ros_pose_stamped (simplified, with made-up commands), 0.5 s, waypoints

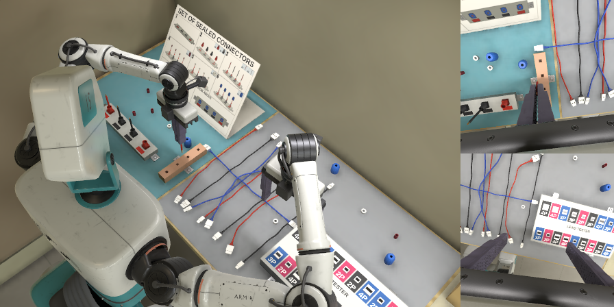R 370 -315 235, 0 0 -100, 0 -100 0, 128. L 411 116 112, -3 0 -100, -10 -100 0, 4. Base. Camera -153 -601 1278, 43 39 -81, 67 -74 0
right_pose: {position: {x: 0.3700, y: -0.3154, z: 0.2349}, orientation: {x: -1.000, y: 0.001, z: 0.000, w: 0.002}}
right_gripper: {position: 0.1280}
left_pose: {position: {x: 0.4109, y: 0.1160, z: 0.1123}, orientation: {x: 0.999, y: -0.048, z: -0.014, w: 0.000}}
left_gripper: {position: 0.0038}
base: {forward: 0.0000, left: 0.0000, turn_left: 0.000}

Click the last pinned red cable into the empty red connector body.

right_pose: {position: {x: 0.3701, y: -0.3144, z: 0.2353}, orientation: {x: -1.000, y: 0.001, z: 0.000, w: 0.001}}
left_pose: {position: {x: 0.3666, y: 0.2136, z: 0.1280}, orientation: {x: 0.999, y: -0.048, z: -0.019, w: -0.003}}
left_gripper: {position: 0.0003}
base: {forward: -0.0006, left: 0.0000, turn_left: 0.000}
